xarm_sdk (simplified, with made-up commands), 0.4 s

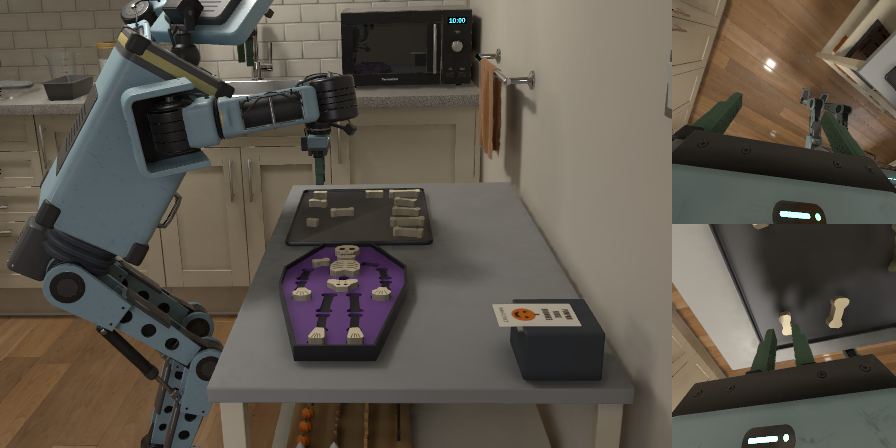R 461 -4 54, 0 0 -100, -38 -93 0, 22. L 377 441 321, 0 0 -100, 0 -100 0, 110. Base. Camera -89 -1840 555, 29 91 -31, 95 -31 -3
right.set_servo_cartesian([460.8, -3.8, 54.1, 179.9, 0.2, -22.2])
right.set_gripper_position(173)
left.set_servo_cartesian([376.6, 440.6, 321.5, -180.0, 0.0, 0.1])
left.set_gripper_position(850)
base.move(0.0, 0.0, 0.0)

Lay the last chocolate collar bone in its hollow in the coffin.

right.set_servo_cartesian([460.2, -5.4, 47.3, 180.0, -0.3, -22.5])
right.set_gripper_position(211)
left.set_servo_cartesian([376.5, 440.6, 321.4, -180.0, 0.0, 0.1])
base.move(0.0, -0.2, 0.0)
